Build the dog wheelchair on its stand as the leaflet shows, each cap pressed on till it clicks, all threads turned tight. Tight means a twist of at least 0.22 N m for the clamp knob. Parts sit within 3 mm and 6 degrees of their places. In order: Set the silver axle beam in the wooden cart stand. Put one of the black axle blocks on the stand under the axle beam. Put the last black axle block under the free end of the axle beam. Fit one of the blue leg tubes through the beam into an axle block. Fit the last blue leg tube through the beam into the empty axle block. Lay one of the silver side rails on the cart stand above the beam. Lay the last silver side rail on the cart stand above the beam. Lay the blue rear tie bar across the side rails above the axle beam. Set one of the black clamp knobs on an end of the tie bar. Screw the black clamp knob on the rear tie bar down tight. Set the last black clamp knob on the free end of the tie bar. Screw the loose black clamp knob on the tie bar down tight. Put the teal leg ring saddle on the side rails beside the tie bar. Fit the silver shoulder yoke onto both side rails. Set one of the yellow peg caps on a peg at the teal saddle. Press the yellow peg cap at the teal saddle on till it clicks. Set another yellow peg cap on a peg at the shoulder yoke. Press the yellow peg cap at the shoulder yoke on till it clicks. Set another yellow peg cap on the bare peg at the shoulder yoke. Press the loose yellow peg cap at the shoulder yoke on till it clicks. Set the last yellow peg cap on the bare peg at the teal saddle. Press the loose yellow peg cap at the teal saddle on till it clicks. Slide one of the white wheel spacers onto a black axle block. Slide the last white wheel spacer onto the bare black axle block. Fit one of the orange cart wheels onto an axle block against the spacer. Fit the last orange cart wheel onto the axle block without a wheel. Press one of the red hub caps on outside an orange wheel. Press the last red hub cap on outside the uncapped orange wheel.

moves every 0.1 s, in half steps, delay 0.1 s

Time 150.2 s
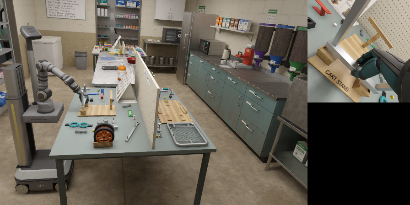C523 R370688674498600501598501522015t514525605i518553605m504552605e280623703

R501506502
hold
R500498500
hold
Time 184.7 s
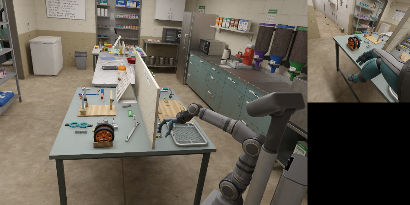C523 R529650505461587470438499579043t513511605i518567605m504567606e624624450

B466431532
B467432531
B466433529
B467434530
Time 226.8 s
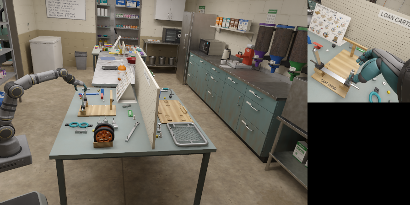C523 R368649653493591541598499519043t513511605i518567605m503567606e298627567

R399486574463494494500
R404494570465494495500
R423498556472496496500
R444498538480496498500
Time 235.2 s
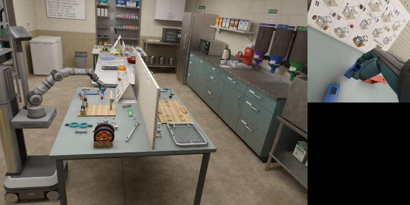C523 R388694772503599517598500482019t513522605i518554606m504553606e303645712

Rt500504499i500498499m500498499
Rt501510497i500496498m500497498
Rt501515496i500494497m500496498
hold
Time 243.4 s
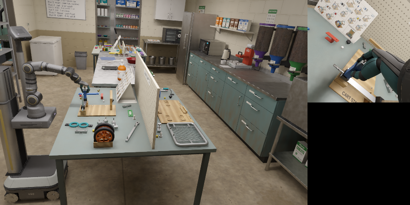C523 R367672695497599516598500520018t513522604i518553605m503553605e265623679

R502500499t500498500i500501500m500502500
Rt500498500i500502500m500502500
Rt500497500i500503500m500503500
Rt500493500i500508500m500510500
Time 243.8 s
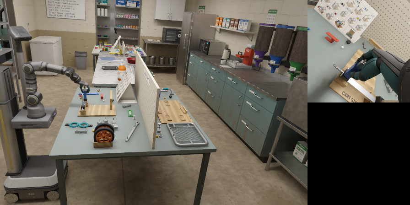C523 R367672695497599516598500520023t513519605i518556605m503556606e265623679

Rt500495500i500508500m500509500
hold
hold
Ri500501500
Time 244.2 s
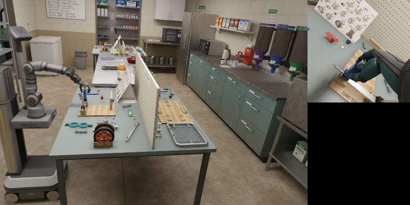C523 R367672695497599516598500520037t513515605i518564605m503564606e265623679

hold
R501490497
R502470495
R501448493
R501430493
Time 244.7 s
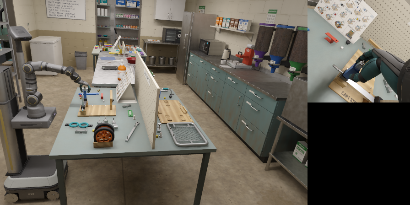C523 R367669695497599516598500520037t513514605i518564605m503564606e265623679

R494418500500502500500
R478410516500504500500
R459420532500510500500
R441442546501516502500
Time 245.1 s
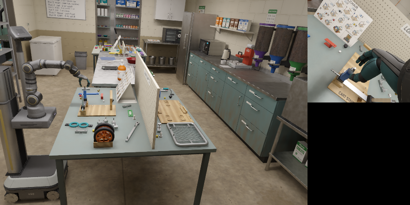C523 R364655696497599516598500518037t513514605i518564605m503564606e263623679

R437468548503518501500
R446486542503516501500
R464494528
R482498514501506502500
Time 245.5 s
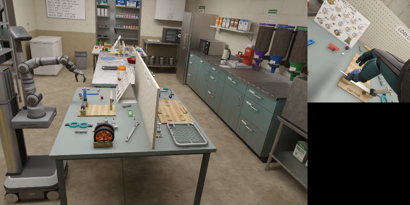C523 R355650703499598517600500509037t513514605i518564605m503564606e254624679

hold
hold
R502500499500500500500
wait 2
B499497501
B498492503
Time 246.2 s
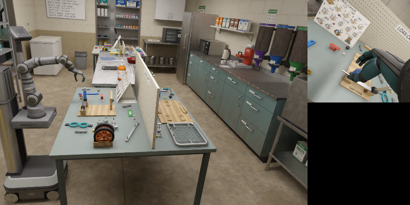C523 R354650704498599517600500508037t513514605i518564605m503564606e253624679

B497485505
B496479506
B494472508
B493467511
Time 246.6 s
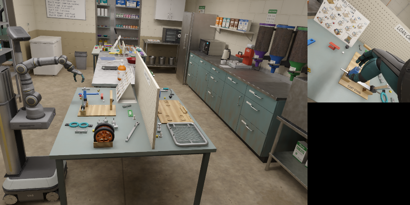C523 R353650700498599517600500509037t513514605i518564605m503564606e253624674

B492461513
B491456514
B490451515
B489447517
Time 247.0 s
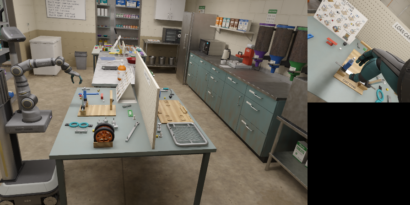C523 R351650688498599517599500513037t513514605i518564605m503564606e252624658

B488442519
B487438520
B487435521
B486432522
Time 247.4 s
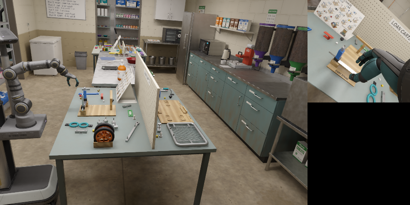C523 R350650666497599517598500519037t513514605i518564605m503564606e253624627

R502500499 B486430523
B485428523
B485426524
B485425524
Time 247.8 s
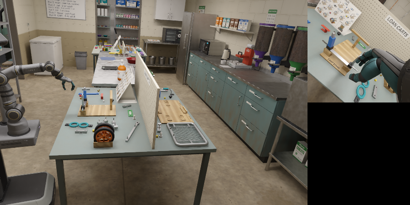C523 R349650642496599517597500525037t513514605i518564605m503564606e255624597

B485425524
B485425524
B485426524
B486427524
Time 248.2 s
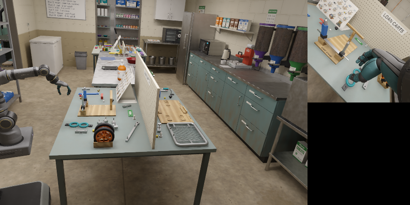C523 R350650617494599516595500532037t513514605i518564605m503564606e259624565

B486429523
B486431522
B486434521
B487437520
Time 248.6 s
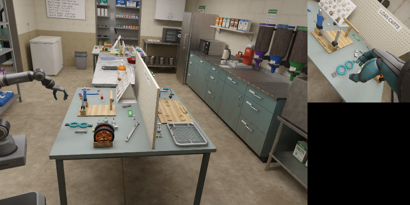C523 R353650594493598516592500538037t513514605i518564605m503564606e266624536

B488441519
B489445518
B490450516
B491455514
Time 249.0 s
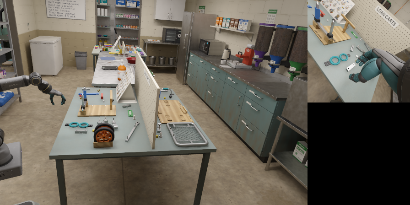C523 R356650575492598516590500543037t513514605i518564605m503564606e272624514

B491460513
B492465512
B494471510
B495477507
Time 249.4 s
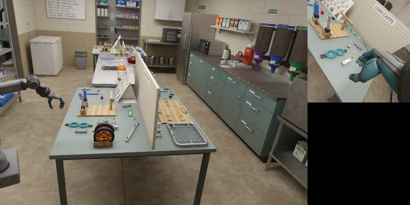C523 R359650562492598515588500547037t513514605i518564605m503564606e277624499

B496484505
B498490503
B500495502
B500496502
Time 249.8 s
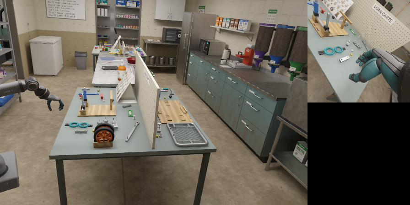C523 R360650557492598515588500548037t513514605i518564605m503564606e279624494

B500494506
B501489510
B501483515
B502477519
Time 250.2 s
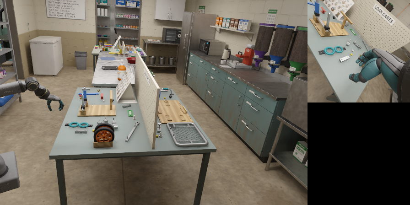C523 R361650557491599515587500550037t513514605i518564605m503564606e281624491

B502472524
B503468528
B503464531
B504459535
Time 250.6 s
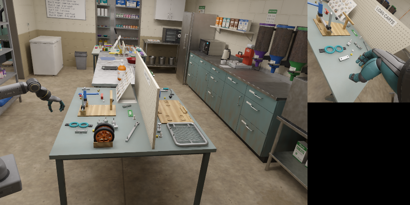C523 R363650553490599514583500556037t513514605i518564605m503564606e289624481

B504454539
B505450543
B505447546
B506443549
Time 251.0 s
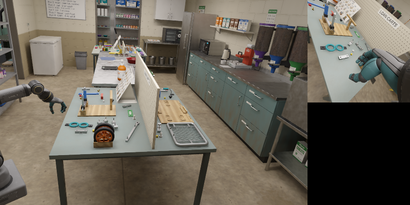C523 R368650548489599513576500565037t513514605i518564605m503564606e303624467

B507440552
B507436555
B507434558
B508431560
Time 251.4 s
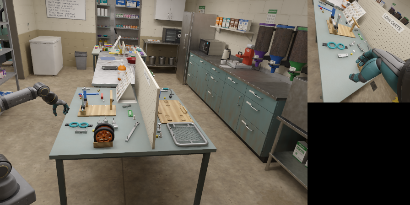C523 R375650542487599511565500576037t513514605i518564605m503564606e324624452

B509429562
B509427563
B509426565
B509424566
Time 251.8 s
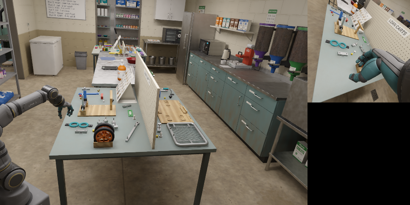C523 R383650537485599509552500585037t513514605i518564605m503564606e344624441

B509423566
B509422567
B509422567
B510423567
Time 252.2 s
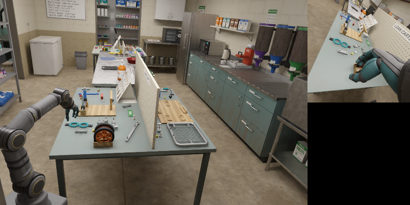C523 R395650532484599506532500595037t513514605i518564605m503564606e382624429

B510423567
B510424567
B509425565
B508426564
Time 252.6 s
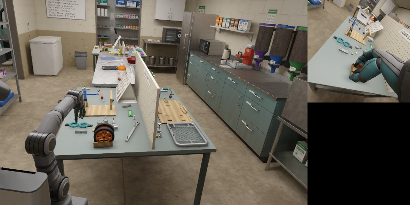C523 R407650530483599502513500599037t513514605i518564605m503564606e413624427

B508428563
B508430561
B508433558
B507435556
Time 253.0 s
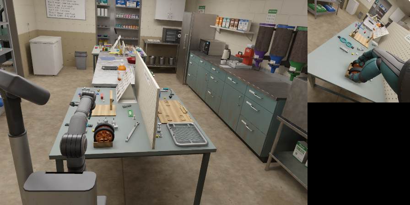C523 R417650530483599499495500600037t513514605i518564605m503564606e442624430

B507438554
B506441551
B506445548
B505449544
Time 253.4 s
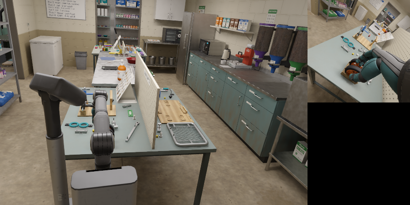C523 R427650532483598496480500598037t513514605i518564605m503564606e465624436

B505453541
B504456537
B504461534
B503466530
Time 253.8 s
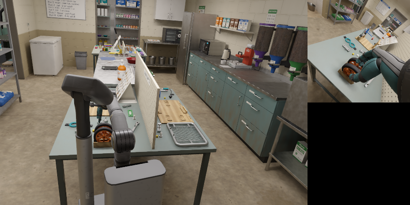C523 R433650534484599495469500595037t513514605i518564605m503564606e482624443

B503471526
B502475521
B501480517
B501485513
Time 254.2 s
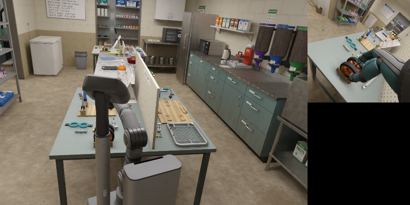C523 R437650536484598493463500593037t513514605i518564605m503564606e490624447

B501490508
B500495504
B499498502
B496496503
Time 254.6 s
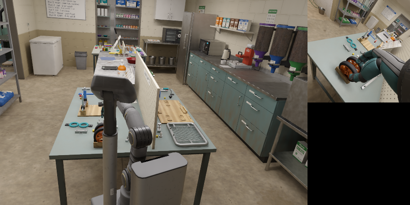C523 R438650537484598493460500592037t513514605i518564605m503564606e494624450

B493491505
B490486508
B487482511
B484477514
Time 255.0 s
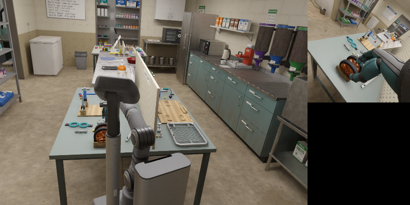C523 R442650535484599493458500591037t513514605i518564605m503564606e500624449

B481473517
B479469519
B476466521
B474462523
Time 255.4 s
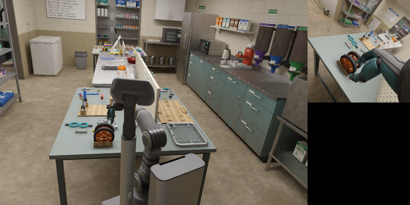C523 R451650530485599492454500589037t513514605i518564605m503564606e515624447

B471458526
B469455528
B467452530
B465449531
